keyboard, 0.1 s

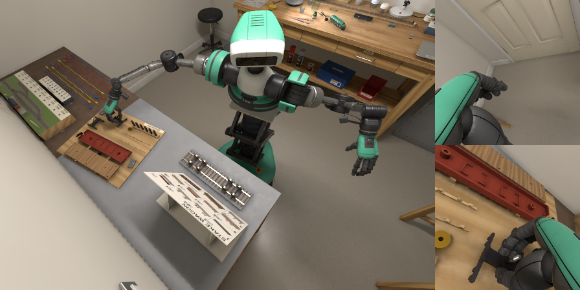R -668 934 826, 0 100 0, -65 0 -76, 13, tips 15 34 124, 24 62 125, 6 62 125, -10 40 62, -21 40 55. L 530 797 420, 0 100 1, 7 -1 100, 96, tips 15 12 123, 21 -106 124, 4 -106 125, -13 -107 122, -28 -104 102. Base. Camera 1826, -5 84 55, 100 5 0

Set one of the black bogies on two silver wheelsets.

R> d9 r15 s6 q2 x13 ring 0 0 -2 little -1 -1 -1
